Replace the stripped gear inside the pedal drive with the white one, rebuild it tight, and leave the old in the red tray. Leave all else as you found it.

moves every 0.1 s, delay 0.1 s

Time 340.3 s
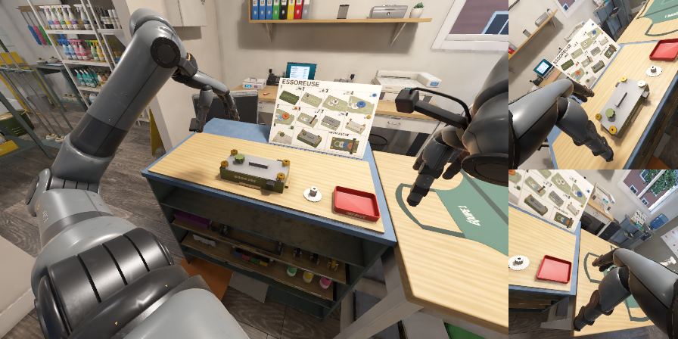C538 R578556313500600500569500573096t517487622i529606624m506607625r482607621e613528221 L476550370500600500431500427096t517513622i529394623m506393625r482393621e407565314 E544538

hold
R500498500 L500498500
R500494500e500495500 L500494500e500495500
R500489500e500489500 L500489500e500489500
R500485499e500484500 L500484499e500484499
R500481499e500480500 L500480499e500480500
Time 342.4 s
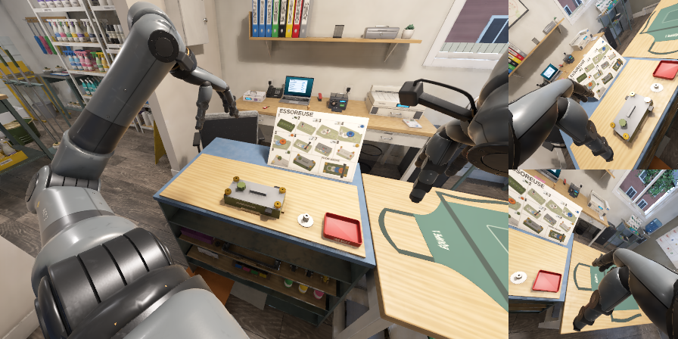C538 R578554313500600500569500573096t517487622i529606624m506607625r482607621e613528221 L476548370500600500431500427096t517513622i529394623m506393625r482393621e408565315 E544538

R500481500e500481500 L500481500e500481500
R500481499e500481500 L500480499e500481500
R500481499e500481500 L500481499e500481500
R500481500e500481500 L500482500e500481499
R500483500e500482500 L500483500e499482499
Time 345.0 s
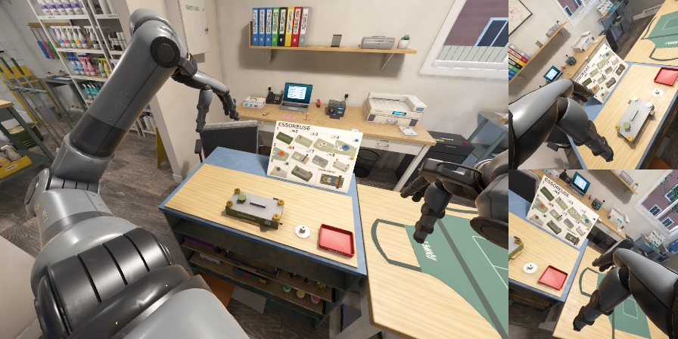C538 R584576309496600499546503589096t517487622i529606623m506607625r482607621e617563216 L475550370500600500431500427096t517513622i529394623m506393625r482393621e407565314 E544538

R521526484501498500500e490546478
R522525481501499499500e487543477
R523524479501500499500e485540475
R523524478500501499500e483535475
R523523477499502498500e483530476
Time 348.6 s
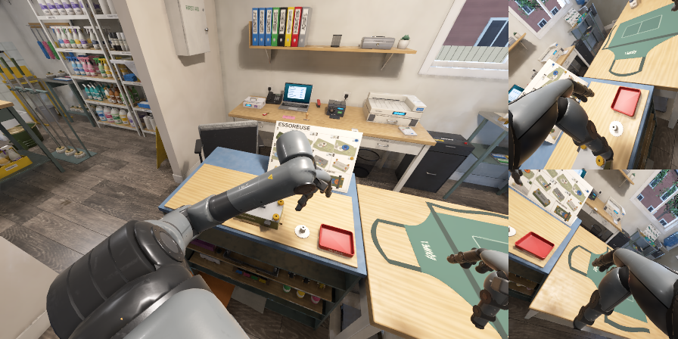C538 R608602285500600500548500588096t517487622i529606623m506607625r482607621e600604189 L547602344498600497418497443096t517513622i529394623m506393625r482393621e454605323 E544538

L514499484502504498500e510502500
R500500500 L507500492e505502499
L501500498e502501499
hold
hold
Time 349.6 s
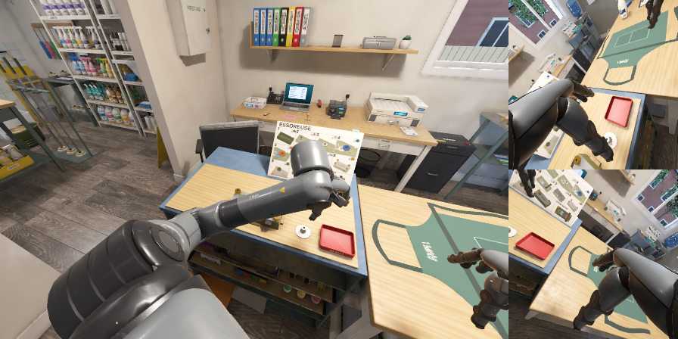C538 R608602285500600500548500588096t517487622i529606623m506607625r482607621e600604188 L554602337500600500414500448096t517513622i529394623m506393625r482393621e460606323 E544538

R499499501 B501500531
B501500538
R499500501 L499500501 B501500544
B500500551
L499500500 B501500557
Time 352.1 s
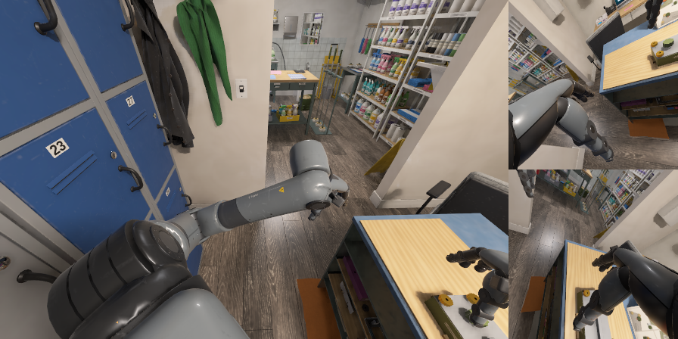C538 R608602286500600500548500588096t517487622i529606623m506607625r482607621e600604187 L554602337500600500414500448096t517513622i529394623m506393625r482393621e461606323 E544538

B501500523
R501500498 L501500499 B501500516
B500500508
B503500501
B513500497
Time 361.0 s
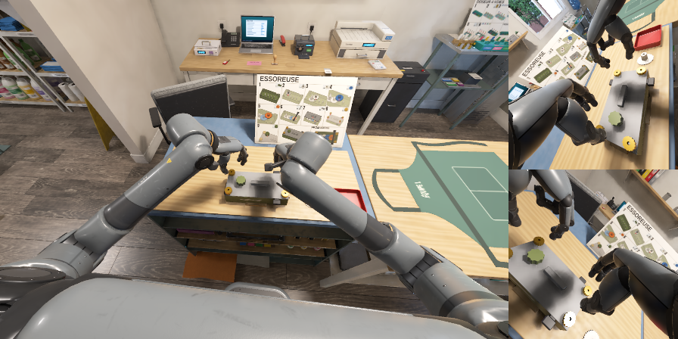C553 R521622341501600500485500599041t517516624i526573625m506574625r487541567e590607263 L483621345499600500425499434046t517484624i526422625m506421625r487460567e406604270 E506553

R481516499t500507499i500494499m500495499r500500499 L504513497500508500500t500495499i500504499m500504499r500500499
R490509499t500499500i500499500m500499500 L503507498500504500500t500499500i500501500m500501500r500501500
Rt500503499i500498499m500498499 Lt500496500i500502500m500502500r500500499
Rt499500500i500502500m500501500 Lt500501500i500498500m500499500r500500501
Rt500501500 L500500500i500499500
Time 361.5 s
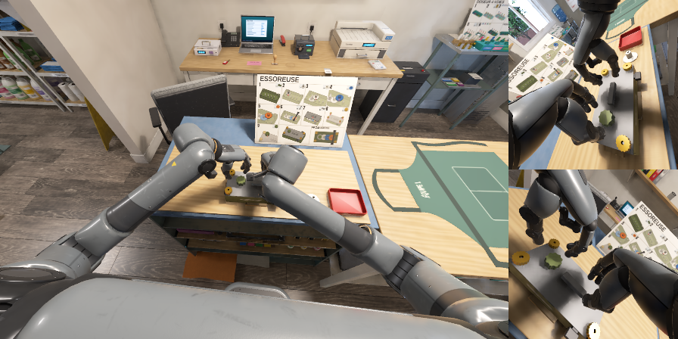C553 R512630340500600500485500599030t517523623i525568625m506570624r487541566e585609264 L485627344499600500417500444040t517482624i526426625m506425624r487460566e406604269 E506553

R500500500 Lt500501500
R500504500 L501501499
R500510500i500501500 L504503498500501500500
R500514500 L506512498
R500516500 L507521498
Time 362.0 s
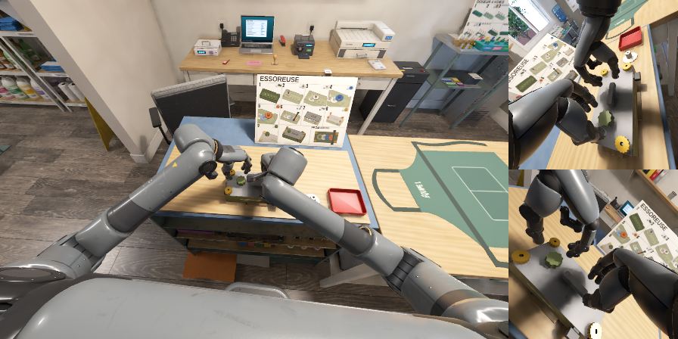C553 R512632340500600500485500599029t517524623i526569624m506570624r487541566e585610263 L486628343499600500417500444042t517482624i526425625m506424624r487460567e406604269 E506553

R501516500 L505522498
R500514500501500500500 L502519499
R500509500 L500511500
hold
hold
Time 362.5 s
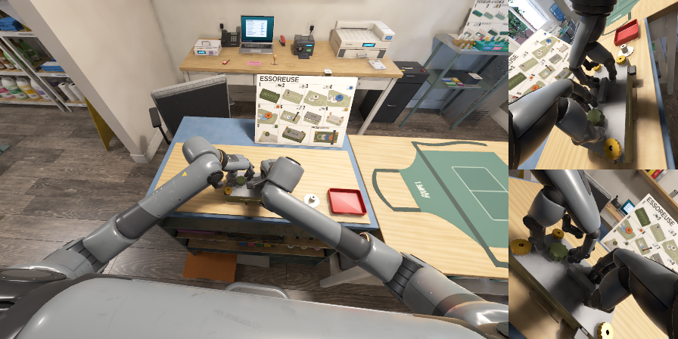C553 R512639340500600500485500599030t517523623i526570624m506570624r487541566e585611260 L488638343499600500417500445042t517482624i526425625m506424624r487460567e407606267 E506553

R500502500 Lt500498500i500502500m500501500
R500503500 L500500500499499500500t500495500i500505500m500504500
R500504500 Lt500495500
R500504500 Lt500495500i500505500m500504500
R500506500t500501500 Lt500495500i500505500m500504500
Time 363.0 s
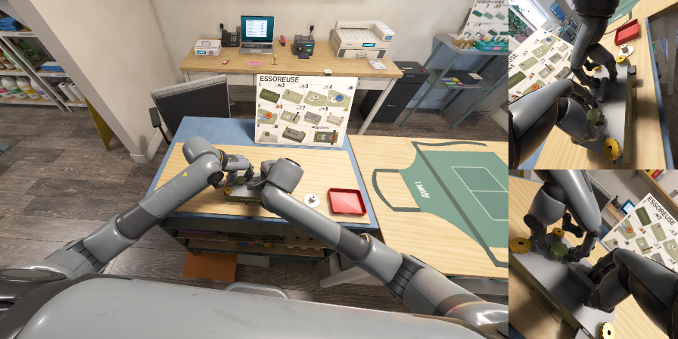C553 R512640340500600500485500599030t517523623i526570624m506570624r487541566e585611260 L488638343499600499417499444035t517479624i526428625m506427624r487460567e408606267 E506553

R500507500 L501500500i500505500m500504500
R501508500 Lt500496500i500505500m500504500
R501509500 L500500501t500500499i500501500m500499500
Lt501488497i500505499m500504499r500500498
Lt502476492i499511496m500510496r500500497
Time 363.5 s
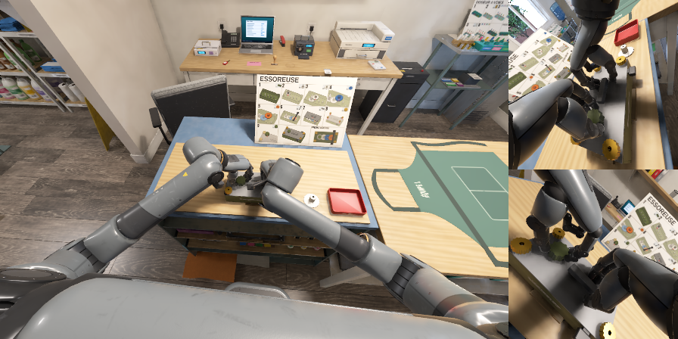C553 R512640341499600500485500599029t516524623i526570624m506570624r487541566e585611261 L488638343499600500417499444028t517476624i525433625m506430624r487460567e408606268 E506553

Rt501505500i500498500m500498500r500500499 Lt503468488i499516494m500515494
Rt502510498i500495499m500496499r500500497 Lt503470489r500500497
Rt502513497i500494499m500494498 L500498501500501500500i499516495m500515494r500500497
Rt502512498m500496499r500500497 L500496501r500500497
Rt501507499i500499500m500499500r500500497 L500495502t505470489r500500497
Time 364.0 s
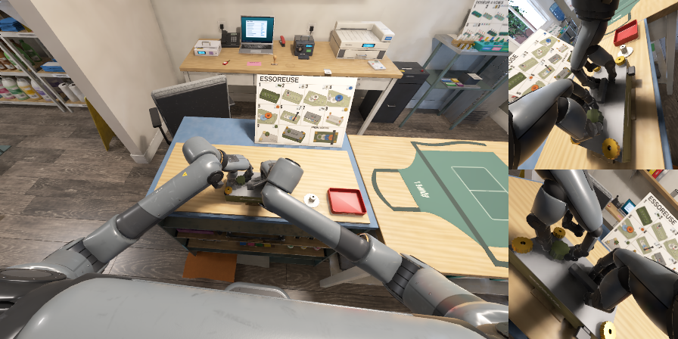C553 R512641341499600500485500599019t517530622i525566624m506565623r487541564e585611261 L488637343499600500417499444023t516473623i525434624m506431624r487460562e407606268 E506553

Rt500499501 L500493502r500500497
Rt500498501m500501501r500500497 L500491501
Rt500497501i500502501m500502501r500501498 L500491501r500499497
Rt500496501r500501499 L500492501
Rr500500501 L500494501
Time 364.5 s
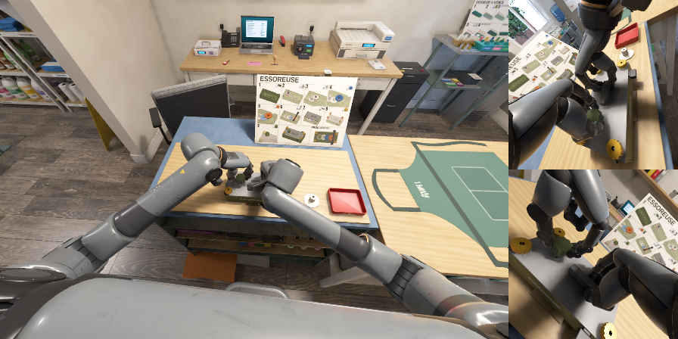C553 R512641341499600501485499599016t517532622i525565624m506565624r487541560e585611260 L488634343500600500417500445023t516472623i525434624m506431624r487459558e407606269 E506553

Rt500495502i500503501r500499503 L500493502
Rm500502501 L500493501r500499499
Rr500500503
Rt500494501r500500502 L500500501
hold
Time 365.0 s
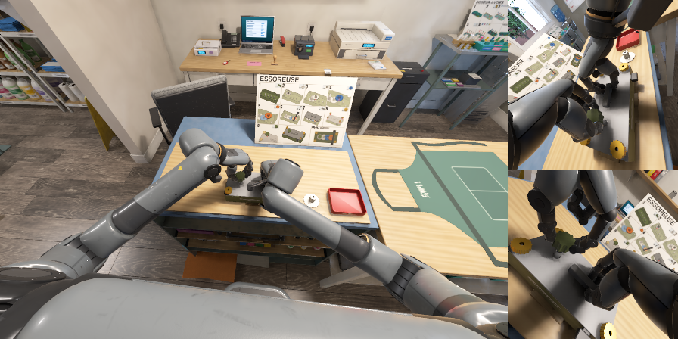C553 R512640341499600501485499599017t517532622i525565624m506566624r487541563e585611260 L488631343500600500417499444023t516472623i525434624m506431624r487458557e407605270 E506553

Rr500500501
hold
Rr500500501
Rt499496502m500501501
L501501502
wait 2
Ri500501500
hold
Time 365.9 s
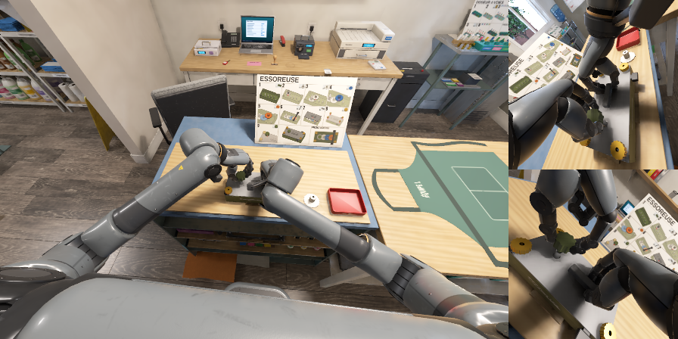C553 R512640341499600501485499599018t517531623i525566624m506566624r487541565e585611260 L488631343499600500417499445023t516472623i525434624m506431624r486458556e407605270 E506553

R501504500m500501500 L496500501500503500500
R501497500t499493501i500503500m500503500r500500501 L489498502500508500500
R502485499t499491501i500505500m500505500r500500502e502496506 L477501503500517500500e485488501
R502472498500502500500t500493500i500505500m500505500e502495509 L463508504500528500500e481482502
R508469494500509500500m500504500 L454513504500536500500t506471489r500499500e481479506
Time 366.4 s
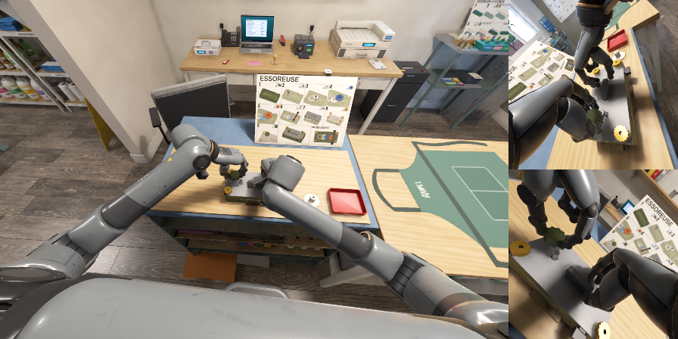C553 R513636340500600500486500599029t516524624i526570624m506570624r487541566e586610261 L481631343499600500407499462023t516472623i525434624m506431624r486458556e403602270 E506553

R517472487500519500500 L449515504500539500500e486479511
R526482481500526499500t500499500 L449516505500540500500e493482515
R531494479500530499500 L450516505500539500500e499485519
R527505482500527500500 L453516505499537500500
R516515489500517500500 L458516504499534501500
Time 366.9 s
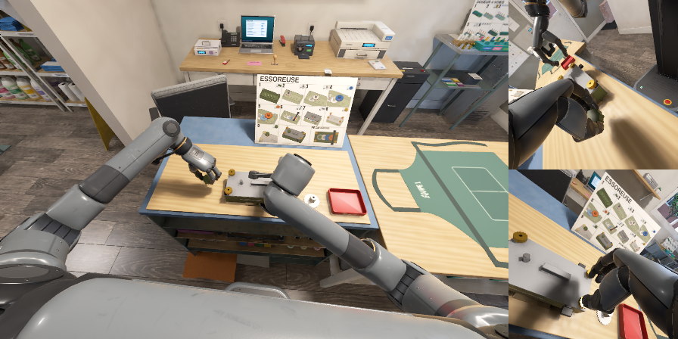C553 R525626332499600501527500596035t517521624i526572624m506573625r487541567e585613257 L454640346500600501406500534023t519473623i525434624m506432624r486457556e397592276 E506553

R507521495499508499500 L464517503500529501500
R503522498499503499500 L470519503500523501500
R501520499 L480519502499516501500t502470489m500514495
R501518500 L492519500
R501513500 L499515499500502501500
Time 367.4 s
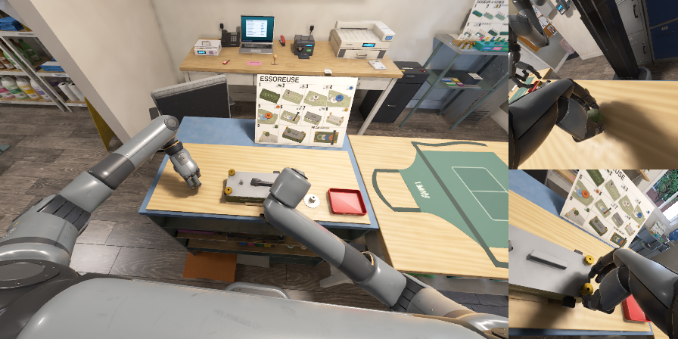C553 R528637330500600500538500592035t517521624i526572624m506573625r487541567e584615250 L438650347501600499429501570023t518473623i525434624m506432624r486457556e400589284 E506553

L500507500
L499502500
hold
hold
L500500501
hold
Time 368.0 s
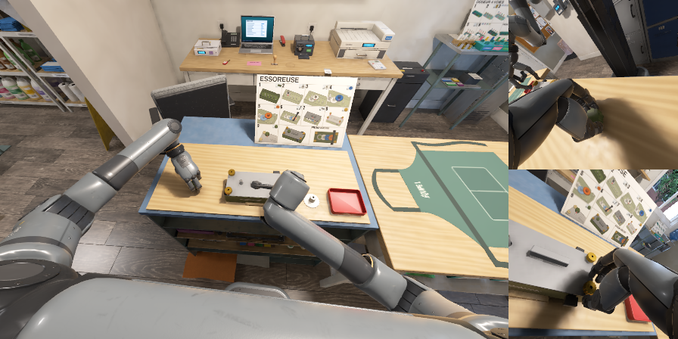C553 R528639330500600500538500592035t517521624i526572624m506573625r487541567e585615249 L438652347500600500430500571023t517472623i525434624m506432624r486457556e401590284 E506553

L500501500
hold
L500500500
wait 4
Lt501485496i499508498m500508498
Lt500499500i500501500m500501500
Lt500501500i500499500m500499500
Lt500501500i500498500m500498500
Lt500501500i500498500m500498500
Lt500502500i500497500m500497500
Lt500510500i501491500m500491500r500502504
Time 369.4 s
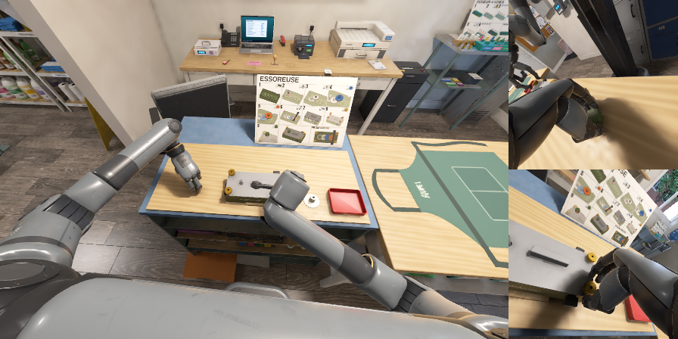C553 R528639330500600500538500592035t517521624i526572624m506573625r487541567e585615249 L438652347500600500429500571029t517475624i526431625m506429624r486457556e402590284 E506553

Lt500510500m500491500r500503506
Lm500495500r500503507
Lt500503500m500499500r500501506
Lm500502500r500500504
Lm500501500
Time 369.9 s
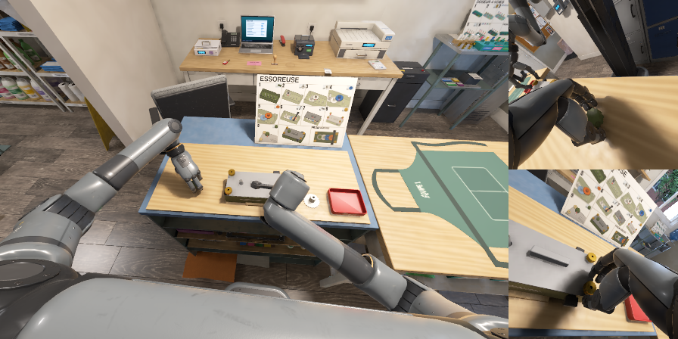C553 R528639330500600500538500592035t517521624i526572624m506573625r487541567e585615249 L438652347500600500429500571047t517485624i526422625m506421624r487460564e402590284 E506553

Lr500500502
L500501499r500500501
L499502499500499500500
hold
L499495500500500500500
L500485500
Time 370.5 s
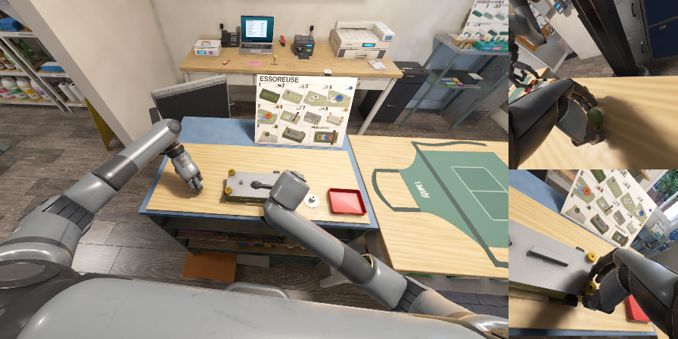C553 R528639330500600500538500592035t517521624i526572624m506573625r487541567e585615249 L438652347500600500429500570046t517485624i526422625m506422624r487460567e401590284 E506553

L503474499500503500500
R500500499 L508467497500508500500e492484506
L519467493500519500500e494474516
L534474489500533500500e504470527
L543483486500543500500e514469535
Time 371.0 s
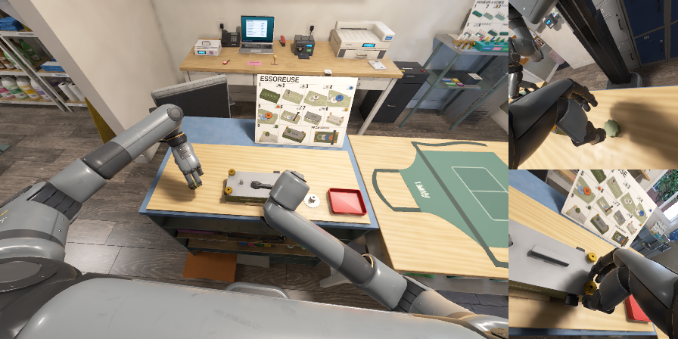C553 R528639330500600500538500592035t517521624i526572624m506573625r487541567e585615249 L445637345500600501446499584046t517485624i526422625m506422624r487460567e398583287 E506553

L546489485499546500500e522467538
L546493484499546500500e529467538
L545496484500545500500e534469535
L540501485500541500500e535472529
L533505487500535500500e534476523
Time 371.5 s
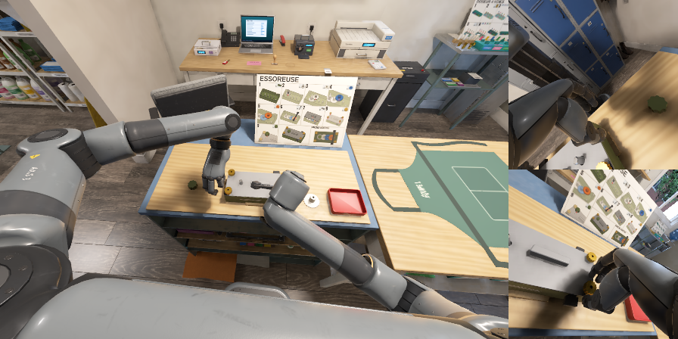C553 R528639329500600500538500592035t517521624i526572624m506573625r487541567e585615249 L470632337500600501530499595046t517485624i526422625m506422624r487460567e411565307 E506553

L522511492500524500500e527486515
L509517496500510500500e514499506
L501515499500502500500
hold
L500501500
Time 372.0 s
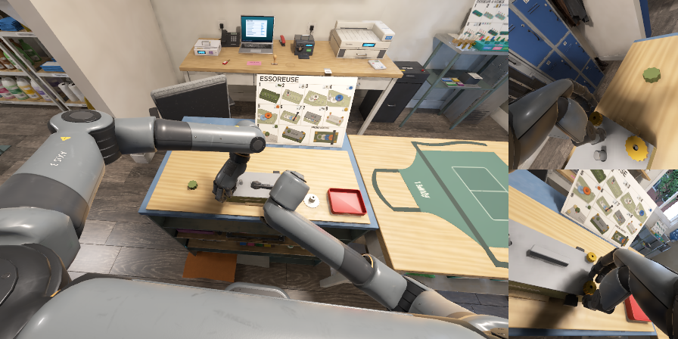C553 R528639329500600500538500592035t517521624i526572624m506573625r487541567e585615249 L478639334499600500557500582046t517485624i526422625m506422624r487460567e423560314 E506553

R500500500
hold
hold
hold
L499499500
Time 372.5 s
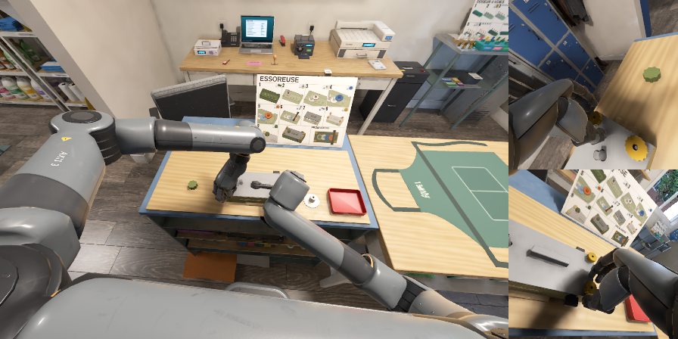C553 R528639330500600500538500592035t517521624i526572624m506573625r487541567e585615249 L478639334500600501556500583046t517485624i526422625m506422624r487460567e423560314 E506553

L499499499
hold
hold
hold
Rt500505500i500496500m500495500 L500500501t500495500i500505500m500505500
L501499501
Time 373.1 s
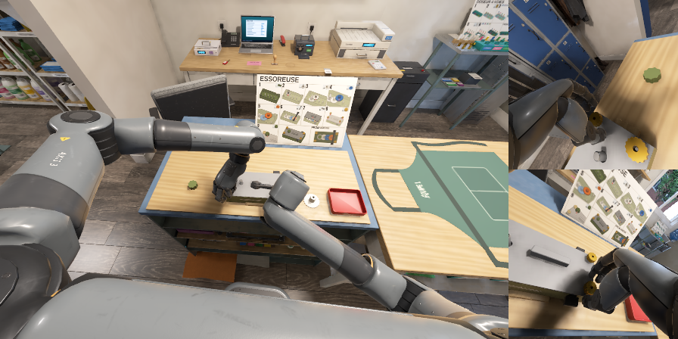C553 R528639330500600500538500592035t517521624i526572624m506573625r487541567e585615249 L478639334500600501556500583046t517485624i526422625m506422624r487460567e423560314 E506553

R500500499t500505500m500495500 L501499501500499499500t500495500i500505500m500505500
R500500499500499500500t500504500i500496500m500495500 Lt500496500i500505500m500505500
Rt500504500i500496500m500495500 Lt500496500i500505500m500505500
Rt500504500m500495500 L500500500500499500500t500496500i500505500m500505500
R500500500500499500500t500499500i500496500m500495500 Lt500496500i500505500m500505500
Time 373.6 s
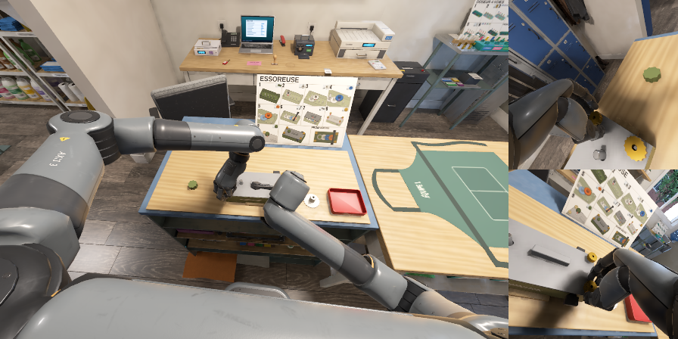C553 R528639329500600500537500593021t517527624i525566624m506564625r487541567e585615249 L478639334501600501555499583031t517478624i526431625m506430624r487460567e423560314 E506553

Ri500496500m500499500 Lt500496500i500505500m500505500
Lt500496500i500505500m500505500
R500501500500498500500t501508499i500499500m500497499 L500500499500497500500t500495500i500505500m500505500
R500500499500489500500t502517496i500495498m500492497r500500497 L500500499500488500500i500501500m500505500
R500500499500478500500t502521494i499493497m500490496 L500500500500478500500t500496499i500503499m500502499
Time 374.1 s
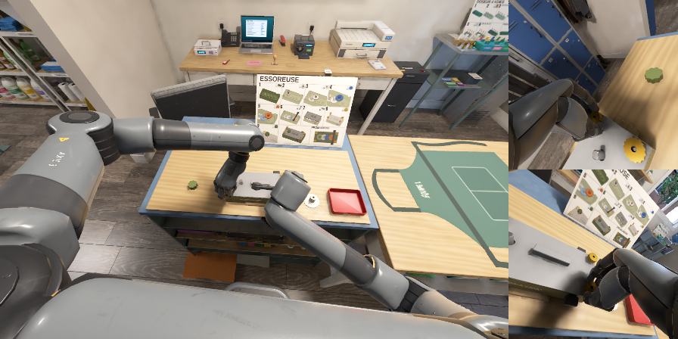C553 R528639329500600500533500594019t517528624i525564625m506563625r487541567e586615249 L478639334500600501551499586020t517474624i525437625m506437625r487460567e423560314 E506553

R500500500500467500500t501518494i499491497r500500497 L500500500500467500500t501486496i499507498m500505497r500500498
R500500500500458500500t501519494i499490497m500489496r500500497e542474498 L500500501500459500500t503478492i499511496m500509495r500500497e481500491
R500500500500455501500t501521493i499489497m500488495r500500497 L499499501499456500500t504474491i499513496m500511495
R500500499500454501500t502524492i499488497m500487495 L499499500499454499500t504476492r500500497
R500500499500454500500t502525491i499488496m500487494r500500497 L499499499500454499500r500500497e469495482
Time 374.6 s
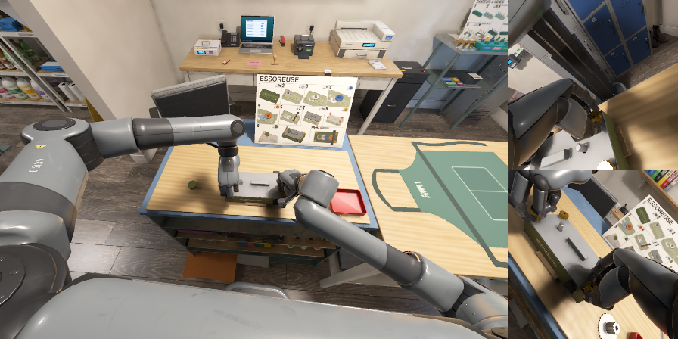C553 R528640329500600500463500593016t517530623i525563624m506562625r487541562e603604248 L478639334500600500483500599016t516470623i525437625m506438624r487460564e414561310 E506553

R500500499499454500500 L499499499501455499500
R501500499499454501500r500501497 L499499499500455500500i499513495r500500497
R501500499499455501500 L499499499500454500500
R501500500499455500500 L499499499501454499500e472485475
R501500500499455500500r500501498 L499499499501455499500r500499498
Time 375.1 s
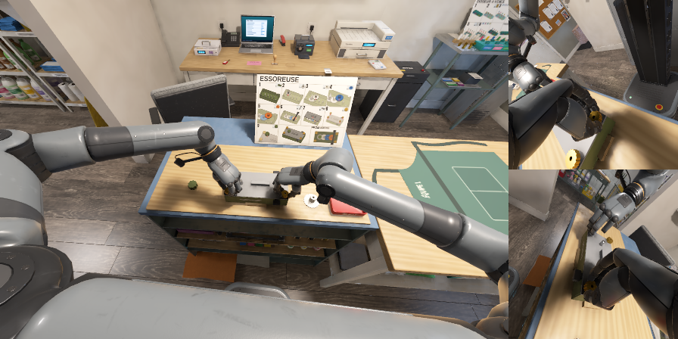C553 R528640329500600500405500532016t517530623i525563624m506562625r487542558e616583260 L478639334499600500413499549016t516470623i525437624m506438624r487460560e397558298 E506553

R501499499499458500500 L499500500500459500500
R500499500499461500500 L499500500500462500500
R500500500499464500500 L499499499501465500500r500499498
R500499500499466500500 L500499499501467499500
R500499500499466499500 L500499498501467499500
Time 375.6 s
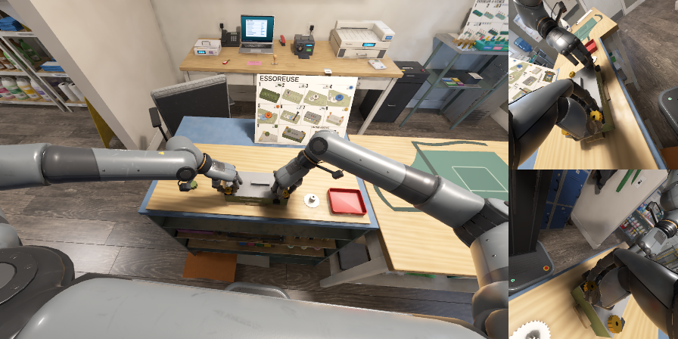C553 R528639329499600500409499458016t517530623i525563624m506562625r486542556e608579276 L477639334498600500403499477016t517470623i525437625m506438624r487458557e388551287 E506553

R500500500500466499500 L500499498501466500500
R500499500500463500500 L501500498501463500500
R501499500500458500500 L501500498501458500500
R500499500500456499500 L501500499501455500500
R499499500500455499500e472482525 L501500500501454500500
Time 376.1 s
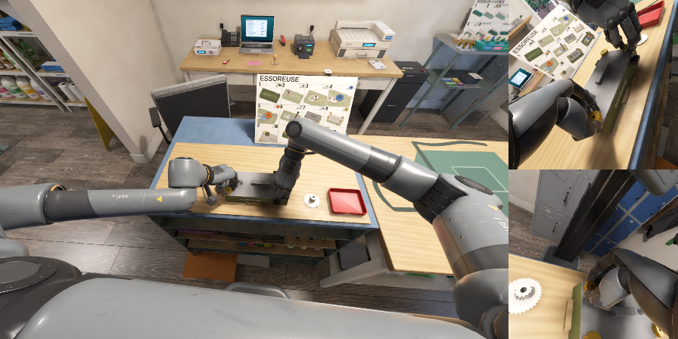C553 R529640329499600500461499408016t517530623i525563624m506562625r486542556e595578289 L477639334499600500443500418016t517470623i525437624m506438624r487458556e384565277 E506553

R499499501500454500500e475467527 L501499500501454501500
R499499501500455500500e476458526 L501499500501454501500
R499499501500460500500e479466519 L501499500500459501500
R499499500500467500500e484474512 L501499500500467501500
R499499499501479500500e490483507 L500499500501479501500
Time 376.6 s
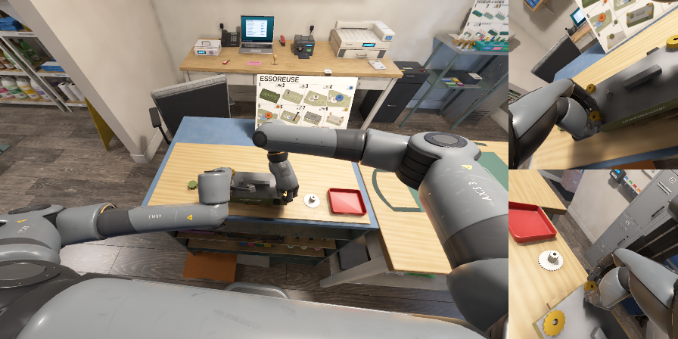C553 R529640330500600499541499409016t517530623i525563624m506562625r486542556e582563302 L478639334500600500522500402016t517470623i525437624m506438624r487458556e396588279 E506553

R500499499501492500500 L500499500501491501500
R500499500500498500500
Lt504481493i499512496m500509496r500499500
Rt501523491 Lt504486495i499509497m500507497
Rt500511497i500494499m500494498 Lt502493498i500505499m500503499
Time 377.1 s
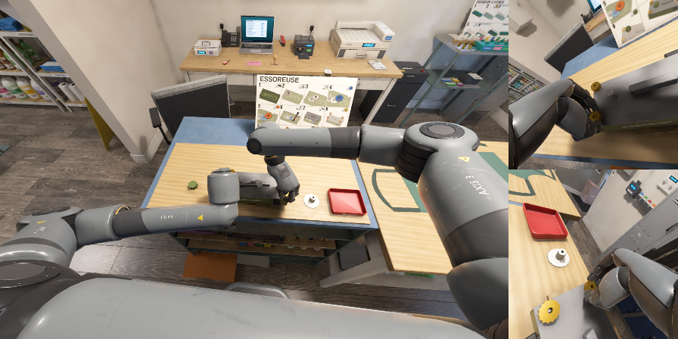C553 R529640330500600499553499415016t517530623i525563624m506562625r486542556e579559304 L477639334499600501534501406016t517470623i525437624m506438624r486458556e401593280 E506553

R500499499500501500500t500499500i500501500m500499500 L500499500500501500500t499500500i500499500m500499500r500501500
Rm500501500 Lt499500500
R500500500500501500500t500499500i500502500m500502500 L500500500500501500500t499501500i500498500m500498500
R500500500500509500500t500499500i500502500m500502500 L500500500500509500500t500501500i500498500m500498500
R500500500500521500500t500497500i500503500m500503500 L500500499500520500500t500502500i500497500m500496500
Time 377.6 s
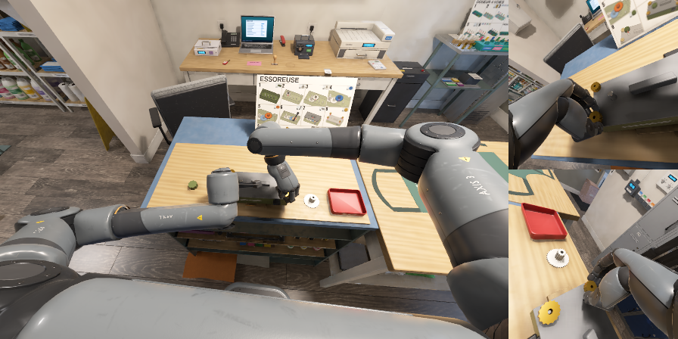C553 R529640330500600499550499413021t517527624i525565625m506564625r486542556e579559304 L477639334499600501531501405021t517473623i525435625m506436624r487458556e400592280 E506553

R500500500500534500500t500493500i501507500m500508499r500499504e513501495 L500500498500534500500t500506500i501494500m500493500r500501504e472469493
R500500501500546500500t500495500i501506500r500499505 L499500497499546500500t500506500r500502506
R501500501500552500500i500503500m500505500r500499505 L498500497499552500500t500504500r500501508
R502500500500554500500r500499506e536499482 L499499499500554499500t500501500e478448497
R502500499500550501500r500499505 L499499500500551498500t500499500r500500504
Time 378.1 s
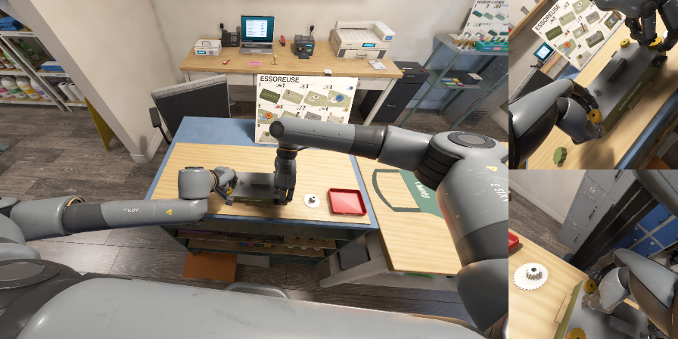C553 R529640330501600500474500403033t517522624i526572625m506572625r487541561e589560299 L477639333498600501455499410033t517479623i526429625m506429624r487460563e387575276 E506553

R502500499500544501500r500499504 L499499501499545499500
R501500498500540501500r500500502e530494479 L499499501500540499500r500500502
R500500499501536500500 L499498502500536499500
R499500499501534500500r500500501 L499499502500533499500
R499500498500533501500 L499500502500532500500
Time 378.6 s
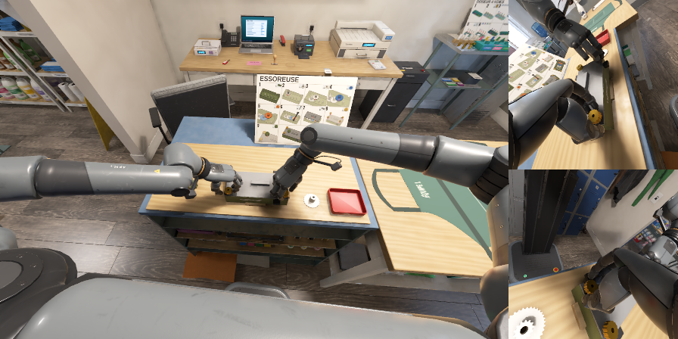C553 R529640329501600500413501451033t517522624i526571625m506572625r487540566e605557289 L477639334499600502405499470033t517478623i526429625m506429624r487460567e386553284 E506553

R500500498500532501500e519488482 L500499500499532500500
R500501499501533500500 L501499499499533500500
R500500500501534500500 L501499500499535500500
R500500499501534501500e514495482 L501499500499535500500
R499500499501534501500e514512478 L501499500499535500500
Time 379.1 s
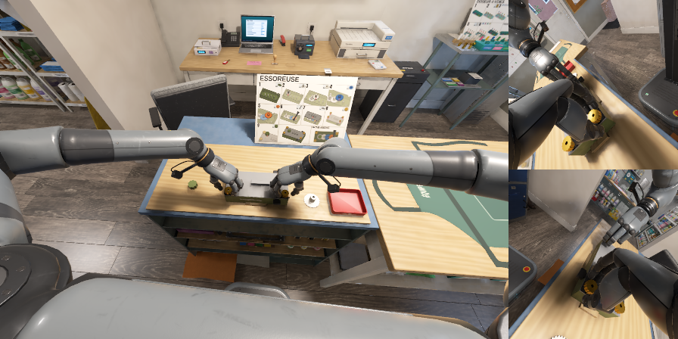C553 R529639329501600500401501513033t517522624i526571625m506572625r487540567e615551280 L477638334500600502405500532032t517478623i526429625m506429624r487460567e393551293 E506553

R498500498500533500500 L502499499499534501500
R499500498501536500500 L502500500499536501500
R499500499502539500500 L500500501500540501500
R499500500502544500500 L500500501500545500500
R499500500501550500500 L501500501500550501500e536506523
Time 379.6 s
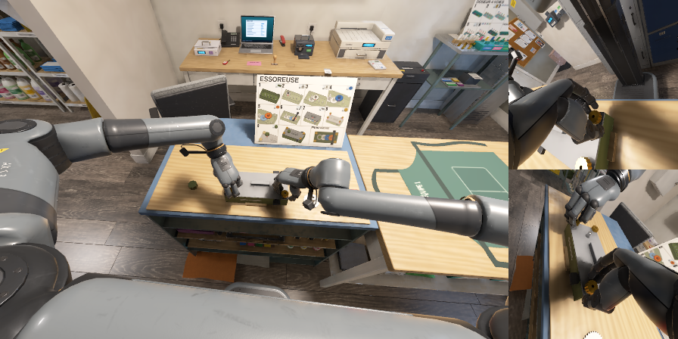C553 R528640328500600499432501574033t517522624i526571625m506572625r487540567e620565268 L477639334501600501450499586032t517478623i526429625m506429624r487460567e404557304 E506553

R499500500501554500500 L501500501500553501500
R499499501502555500500 L501500501500554501500e533499517
R499499501502550499500 L501500500500549501500
R499500501501541499500 L500499499500541501500
R499500501500527499500 L500500498500528501500
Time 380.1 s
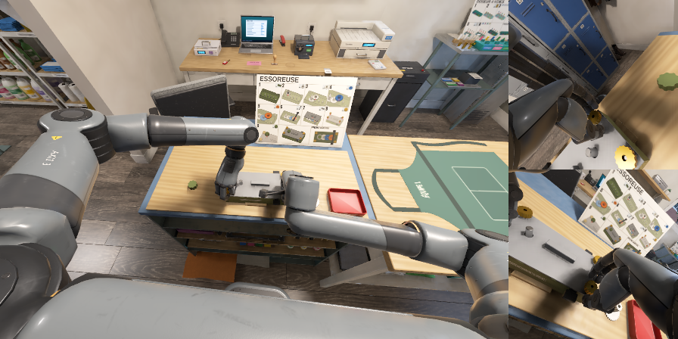C553 R527640329498600500522500598033t517522624i526571625m506572625r487540567e608590267 L478638335501600500541499591032t517478623i526429625m506429624r487460567e421558313 E506553

R500500500500512498500 L500500499501512501500
hold
hold
R500499500
Rt500505500i500495500m500494500 L500500499t500495500i500505500m500504500
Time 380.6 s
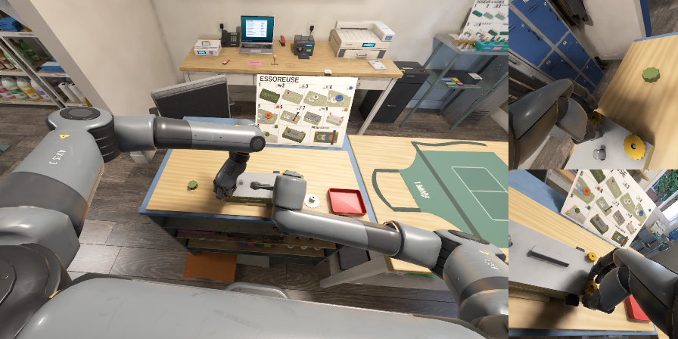C553 R528640329500600500539500592033t517522624i526571625m506572625r487540567e601596268 L478639334500600501556499583032t517478623i526429625m506429624r487460567e423558314 E506553

R500499500499499500500
Rt500505500m500494500 L500500499i500505500m500504500
Rt500504500i500495500m500494500 L500499499499499501500t500496500i500505500m500504500
R500500500500499500500t500504500i500495500m500494500e502497502 Lt500501500i500505500m500504500
Rt500504500i500495500m500494500 L500500500500499500500i500505500m500504500
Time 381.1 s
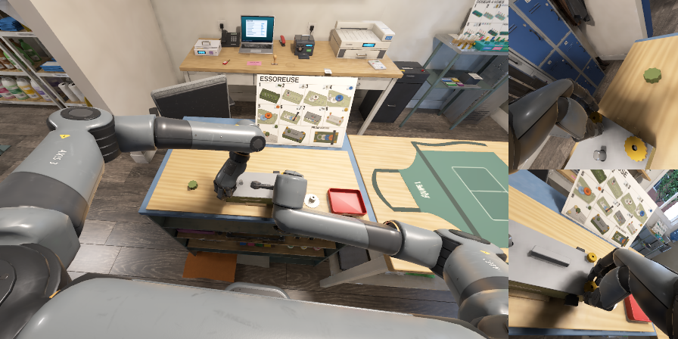C553 R528639329500600499538501593021t517527624i525565625m506564625r487540567e601595269 L478638334499600500555500583022t517474624i525435625m506434624r487460567e424559314 E506553

Rt500502500i500499500m500498499 Li500505500m500504500
R500500499500499500500t500509498i500497499m500496498r500500498 Li500501500m500504500
R500501499500493500500t501514496i500494498m500493497r500500497 L500500500500494500500t500499500i500502499m500499500
R500501499500483500500t501516495i499492497m500492496 L501500500500483500500t501493499i500504499m500502499r500500499
R500500499500472500500t501516495i499491497m500490496r500500497 L501500500500471500500t501488497i499506498m500504498r500500497e488499495
